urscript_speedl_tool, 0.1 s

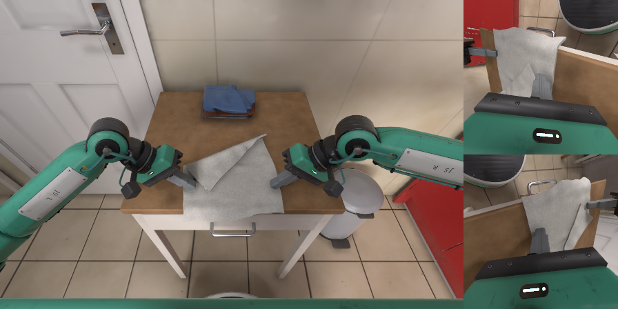R 110 478 306, -62 79 1, -79 -62 0, 0. L -104 478 303, 64 77 0, -77 64 1, 0. Base. Head 0 50. Camera 1296, 0 77 64, 100 0 0

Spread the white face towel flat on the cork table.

speedl(in_tool([0.055, -0.001, 0.001, 0.00, 0.00, 0.00]), a=5) # right
rq_move(248) # right
speedl(in_tool([0.049, 0.003, 0.000, 0.00, 0.00, 0.00]), a=5) # left
rq_move(244) # left
set_base([0.000, 0.000, 0.00])
set_head([0.00, 0.00])
